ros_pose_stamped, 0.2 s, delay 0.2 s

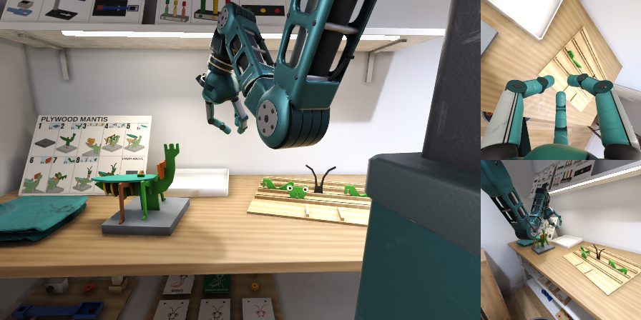R 487 76 1012, 39 -34 -85, -12 -94 32, 25, tips 0 -21 152, 18 11 152, -18 10 153. Base. Camera -142 180 1073, 95 -18 -24, -19 -98 0
pose: {position: {x: 0.4871, y: 0.0763, z: 1.0117}, orientation: {x: 0.962, y: -0.023, z: 0.209, w: 0.173}}
gripper: {position: 0.0253}
thumb: {thumb_x: 0.0000, thumb_y: -0.0209, thumb_z: 0.1521}
index: {index_x: 0.0183, index_y: 0.0106, index_z: 0.1521}
middle: {middle_x: -0.0180, middle_y: 0.0104, middle_z: 0.1526}
base: {forward: 0.0000, left: 0.0000, turn_left: 0.000}

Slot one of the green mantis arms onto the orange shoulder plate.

pose: {position: {x: 0.4977, y: -0.0273, z: 0.9913}, orientation: {x: 0.957, y: -0.138, z: 0.143, w: 0.214}}
gripper: {position: 0.0255}
thumb: {thumb_x: 0.0000, thumb_y: -0.0210, thumb_z: 0.1521}
index: {index_x: 0.0185, index_y: 0.0104, index_z: 0.1521}
middle: {middle_x: -0.0182, middle_y: 0.0108, middle_z: 0.1527}
base: {forward: 0.0001, left: 0.0000, turn_left: 0.000}
